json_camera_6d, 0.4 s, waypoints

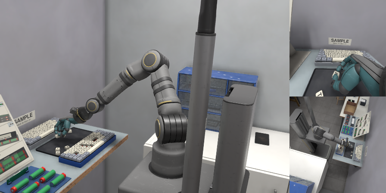R -374 167 1342, -48 86 -17, -67 -24 70, 5, tips 15 26 90, 15 50 92, 6 36 58. Base. Camera 635, 4 -95 -31
{"arm": {"position": [-0.374, 0.167, 1.342], "rotation": [-0.562, -0.451, -0.694, -0.674, -0.237, 0.700], "gripper": 0.005, "thumb": [0.015, 0.026, 0.090], "index": [0.015, 0.050, 0.092], "middle": [0.006, 0.036, 0.058]}, "base": [0.000, 0.000, 0.000]}

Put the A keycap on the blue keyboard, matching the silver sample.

{"arm": {"position": [-0.349, 0.171, 1.317], "rotation": [-0.206, -0.379, -0.902, -0.953, -0.131, 0.273], "gripper": 0.002, "thumb": [0.015, 0.027, 0.090], "index": [0.015, 0.049, 0.092], "middle": [0.006, 0.036, 0.058]}, "base": [0.000, 0.000, 0.000]}
